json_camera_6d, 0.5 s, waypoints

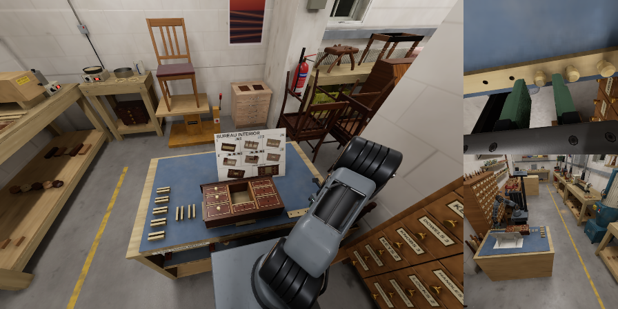R 425 267 781, 0 72 70, 98 -12 13, 30. Base. Head -11 44. Camera 1562, 0 -71 -70
{"arm": {"position": [0.425, 0.267, 0.781], "rotation": [-0.177, -0.685, 0.706, 0.984, -0.122, 0.128], "gripper": 0.030}, "base": [0.000, 0.000, 0.000], "head": [-0.194, 0.776]}

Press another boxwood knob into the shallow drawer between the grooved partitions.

{"arm": {"position": [0.424, 0.280, 0.799], "rotation": [-0.178, -0.684, 0.707, 0.984, -0.124, 0.127], "gripper": 0.030}, "base": [0.000, 0.000, 0.000], "head": [-0.196, 0.776]}
